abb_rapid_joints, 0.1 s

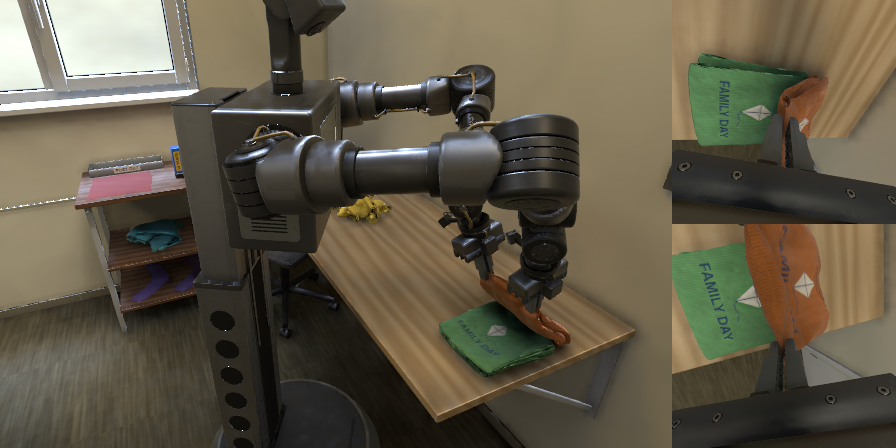R joints 103 17 -128 97 -36 3 -136, 576 -86 159, 17 30 -94, 78 54 32, 5. L joints 100 -4 -116 104 -71 -14 141, 499 26 159, 33 6 -94, 78 54 31, 6. Torso joints 741. Base. Camera 274 -857 723, -13 88 -45, 99 14 -1
T_ROB_R: MoveAbsJ [103.4,17.0,-127.8,96.5,-35.7,2.7,-136.1], vmax, fine, tool0;
T_ROB_R: g_MoveTo 5.2;
T_ROB_L: MoveAbsJ [100.4,-3.5,-116.2,104.4,-70.7,-14.0,140.5], vmax, fine, tool0;
T_ROB_L: g_MoveTo 6.1;
Set_torso [740.5];
Set_base [0.0,0.0,0.0];

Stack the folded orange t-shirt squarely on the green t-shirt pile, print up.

T_ROB_R: MoveAbsJ [100.6,20.1,-125.2,99.7,-37.4,-2.3,-137.9], vmax, fine, tool0;
T_ROB_R: g_MoveTo 0.0;
T_ROB_L: MoveAbsJ [98.9,-6.2,-117.2,105.6,-71.6,-17.1,144.3], vmax, fine, tool0;
T_ROB_L: g_MoveTo 4.3;
